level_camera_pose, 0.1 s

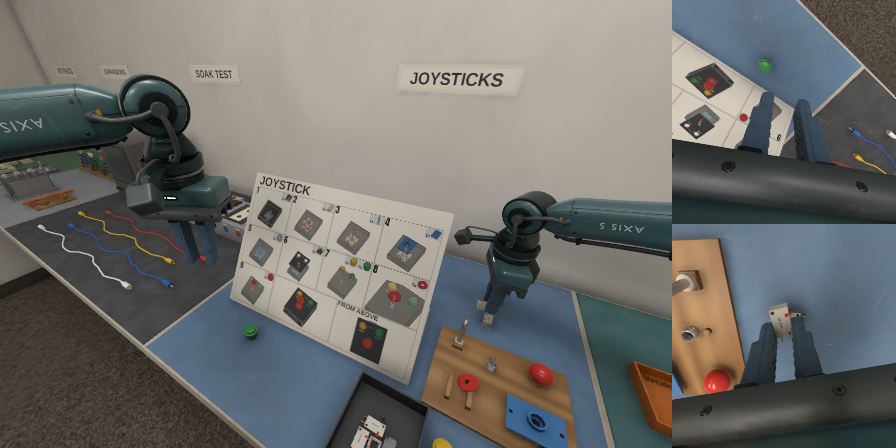R 315 414 383, 0 100 1, 33 -1 94, 16. L -203 247 323, -1 100 0, -100 -1 9, 21. Base. Camera 473, 0 51 86, 100 0 0
R579604346500600501533499594016 L449562331499600500400499509021 B500500500

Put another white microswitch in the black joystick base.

R582602330500600499535501594013
